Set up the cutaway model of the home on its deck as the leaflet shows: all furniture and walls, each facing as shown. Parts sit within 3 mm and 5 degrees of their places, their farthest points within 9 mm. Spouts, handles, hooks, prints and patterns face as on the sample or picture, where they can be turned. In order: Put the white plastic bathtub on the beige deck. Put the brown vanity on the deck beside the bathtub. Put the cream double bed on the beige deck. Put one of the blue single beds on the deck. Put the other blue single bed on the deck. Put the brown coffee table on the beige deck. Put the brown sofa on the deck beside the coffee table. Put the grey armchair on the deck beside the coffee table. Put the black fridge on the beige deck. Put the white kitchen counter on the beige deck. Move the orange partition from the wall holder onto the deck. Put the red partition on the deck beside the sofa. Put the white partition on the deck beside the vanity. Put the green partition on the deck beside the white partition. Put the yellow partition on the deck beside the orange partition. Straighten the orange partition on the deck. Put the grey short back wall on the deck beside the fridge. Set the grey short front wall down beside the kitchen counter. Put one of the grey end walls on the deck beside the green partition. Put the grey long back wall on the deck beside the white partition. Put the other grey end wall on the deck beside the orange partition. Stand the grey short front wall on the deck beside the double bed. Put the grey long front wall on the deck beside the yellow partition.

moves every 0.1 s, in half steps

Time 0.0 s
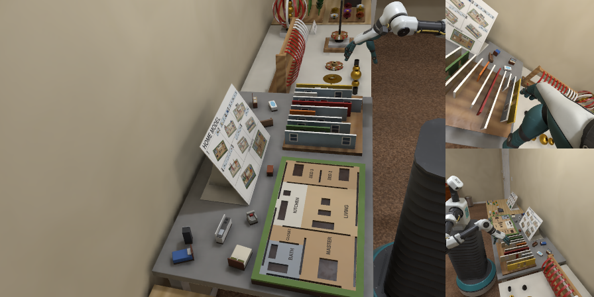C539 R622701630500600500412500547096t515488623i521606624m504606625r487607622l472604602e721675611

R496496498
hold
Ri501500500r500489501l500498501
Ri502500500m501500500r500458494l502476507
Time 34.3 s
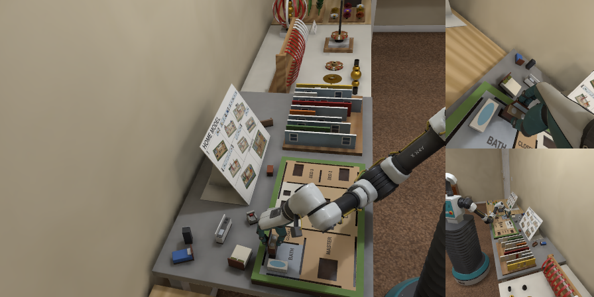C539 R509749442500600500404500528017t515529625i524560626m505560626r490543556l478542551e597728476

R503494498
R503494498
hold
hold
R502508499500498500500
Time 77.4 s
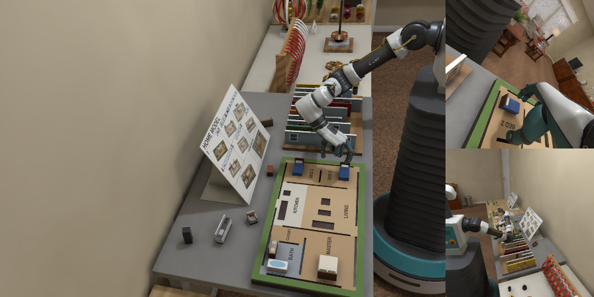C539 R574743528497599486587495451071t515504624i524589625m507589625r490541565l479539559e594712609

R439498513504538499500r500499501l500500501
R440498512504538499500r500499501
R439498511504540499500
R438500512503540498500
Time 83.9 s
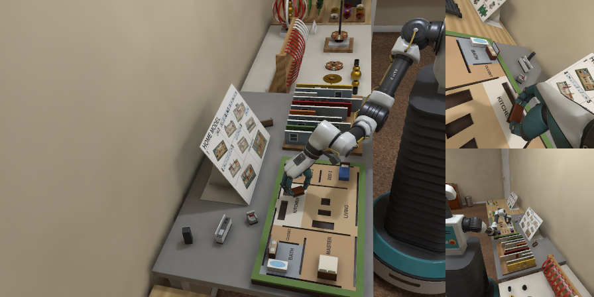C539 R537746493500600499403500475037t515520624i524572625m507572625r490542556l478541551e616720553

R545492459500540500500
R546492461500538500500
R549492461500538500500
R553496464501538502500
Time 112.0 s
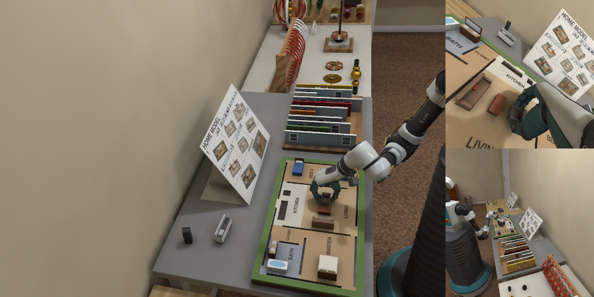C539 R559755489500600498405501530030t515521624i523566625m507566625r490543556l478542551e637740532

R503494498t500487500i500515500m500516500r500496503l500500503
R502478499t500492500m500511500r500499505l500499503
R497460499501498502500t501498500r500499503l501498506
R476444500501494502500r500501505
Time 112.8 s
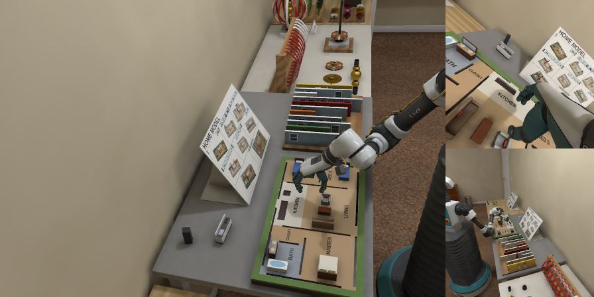C539 R544743490499600500402499521054t515512624i523581625m507581625r490541565l478540559e619731537

R384496505501478504500r500499501
R384496505501478504500r500499501
R384498505500480507500
R387498505500480507500
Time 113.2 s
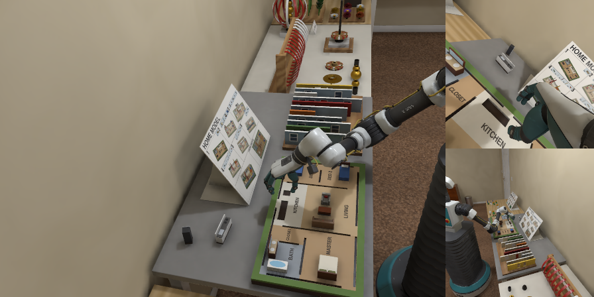C539 R520743492497600500400497506054t515512624i523581625m507581625r490540566l478539559e607723535

R394498505499480506500
R416498505501484504500
R441500502501490504500
R471498501501494504500
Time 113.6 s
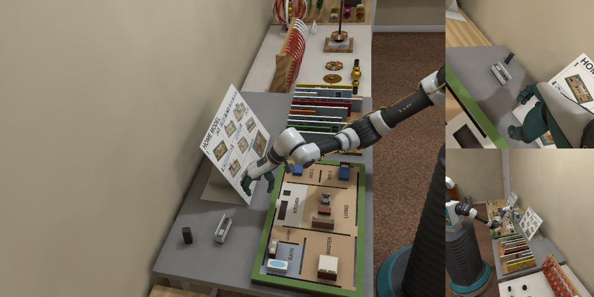C539 R502743493495600499400495495054t515512624i523581625m507581625r490540566l478539559e599718527

hold
R503496501
hold
hold
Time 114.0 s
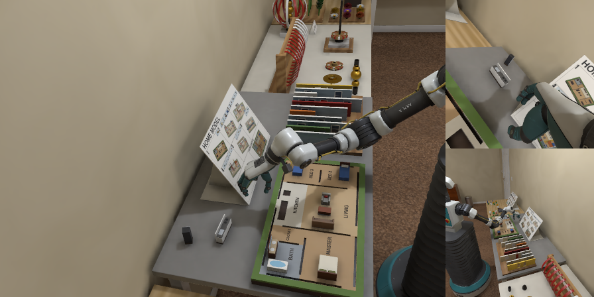C539 R500743493494600499400494494054t515512624i523581625m507581625r490540566l478539559e599718527

B502500500
B506502498
B513503496
B521505494
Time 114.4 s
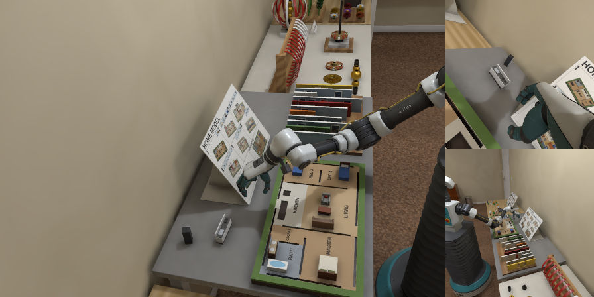C539 R499743492493600499400493495054t515512624i523581625m507581625r490540566l478539559e598718525

B528506493
B534508491
B538509490
B543511488
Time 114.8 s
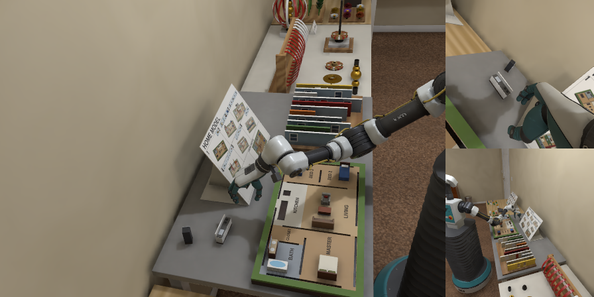C539 R490743484493600499400493497054t515512624i523581625m507581625r490540566l478539559e591718516

R502496499 B547511487
B549511487
B550511487
B551512486
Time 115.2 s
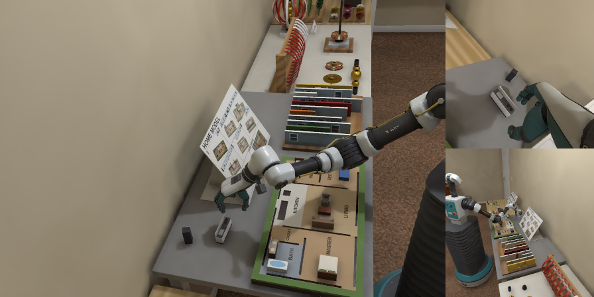C539 R478744474494600500400494501054t515512624i523581625m507581625r490540566l478539559e581718502

B549512486
B548511487
B546510488
B542510489
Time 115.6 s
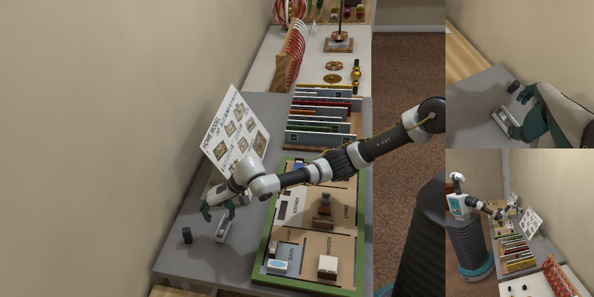C539 R467743465494600500400494505054t515512624i523581625m507581625r490540566l478539559e570718489

B536509490
B531507491
B525506493
B518505495
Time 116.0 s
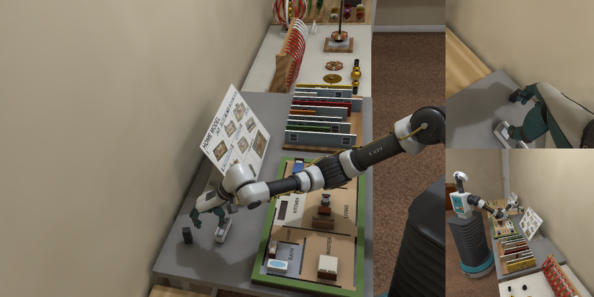C539 R460744460494600500400494508054t515512624i523581625m507581625r490540566l478539559e563718481

B512503497
hold
hold
hold
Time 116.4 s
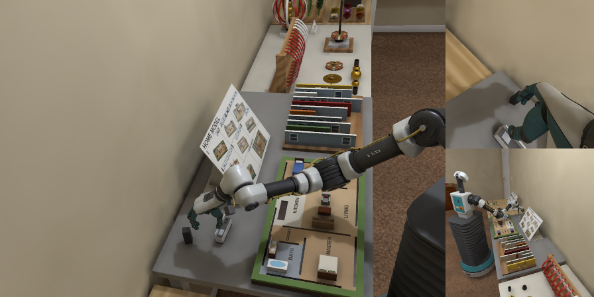C539 R459743459494600500401494508054t515512624i523581625m507581625r490540566l478539559e561718479

hold
hold
R498496497
R481492504501496502500
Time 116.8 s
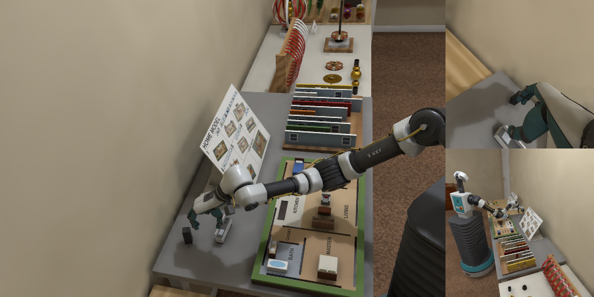C539 R458743459493600500401493508054t515512624i523581625m507581625r490540566l478539559e561718479

R461488510501492502500
R437486514501488502500
R423488515499486503500
R430500512499488503500
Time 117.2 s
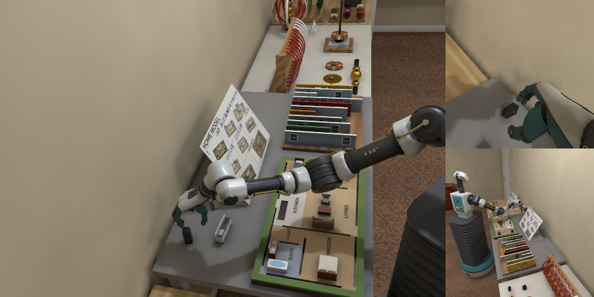C539 R444742462493600500400493499054t515512624i523581625m507581625r490540566l478539559e553710471

R450514508499490503500
R476514504
hold
hold
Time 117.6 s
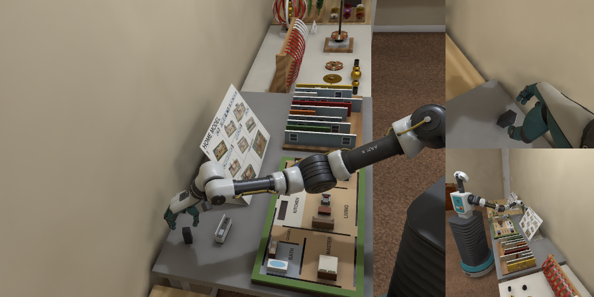C539 R439745463492600499400492496054t515512624i523581625m507581625r490540566l478539559e548703465

R506496501501500502500
R504496499
R504504499t500505500i500495500m500495500
R506520501501496502500
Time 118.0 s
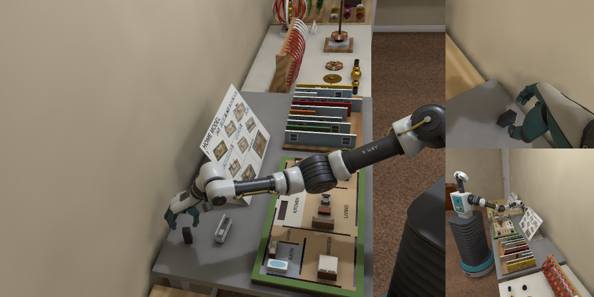C539 R439746463491600500400491496049t515514624i523579625m507578625r490540566l478539559e548703465

R507534503t500505500i501495500m500495500
R506538501t500504500i501495500m500495500
R504530499t500504500i500495500m500495500
R504514499t499504500i500495500m500495500
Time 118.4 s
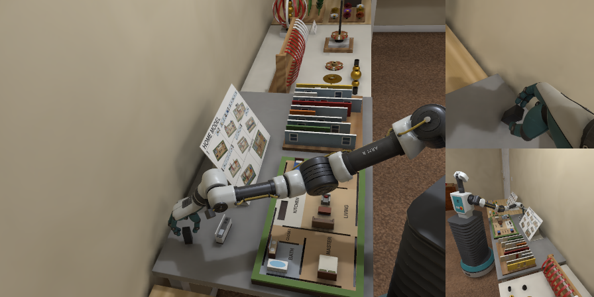C539 R439753463491600500401491494038t516520624i524572625m506572625r490540566l478539559e548704464

Rt499504500i500495500m500495500
Rt500504500i500495500m500495500
R503494501500498500500t500504500i500495500m500495500
Rt500504500i500495500m500495500
